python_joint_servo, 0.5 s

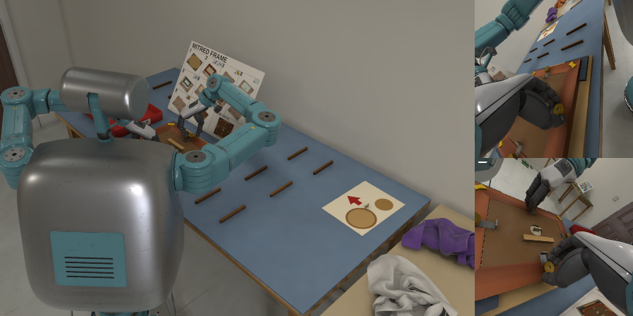R joints 107 43 -82 84 117 -73 -53, 585 -166 54, 0 0 -100, 0 100 0, 25, tips 15 26 124, 24 67 125, 6 67 125. L joints 117 27 -94 114 99 -51 -4, 444 -26 52, 0 1 -100, -1 100 1, 26, tips 16 -26 124, 24 -67 125, 6 -67 126. Torso joints 125. Base. Camera -851 -381 973, 81 3 -58, 3 -100 0
right.servo_j([1.859, 0.759, -1.426, 1.466, 2.037, -1.277, -0.917])
right.gripper.move(0.025)
right.move_thumb(0.015, 0.026, 0.124)
right.move_index(0.024, 0.067, 0.125)
right.move_middle(0.006, 0.067, 0.125)
left.servo_j([2.033, 0.473, -1.634, 1.982, 1.733, -0.887, -0.075])
left.gripper.move(0.026)
left.move_thumb(0.016, -0.026, 0.124)
left.move_index(0.024, -0.067, 0.125)
left.move_middle(0.006, -0.067, 0.126)
torso.move(0.125)
base.move(0.000, 0.000, 0.000)

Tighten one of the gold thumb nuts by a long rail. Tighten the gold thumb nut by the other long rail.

right.servo_j([1.882, 0.401, -1.435, 0.931, 2.107, -1.883, -1.833])
right.gripper.move(0.019)
right.move_thumb(0.015, 0.031, 0.124)
right.move_index(0.024, 0.062, 0.125)
right.move_middle(0.007, 0.062, 0.125)
left.servo_j([2.042, 0.372, -1.609, 2.228, 1.079, -1.294, 1.318])
left.gripper.move(0.018)
left.move_thumb(0.016, -0.031, 0.124)
left.move_index(0.024, -0.062, 0.125)
left.move_middle(0.006, -0.061, 0.126)
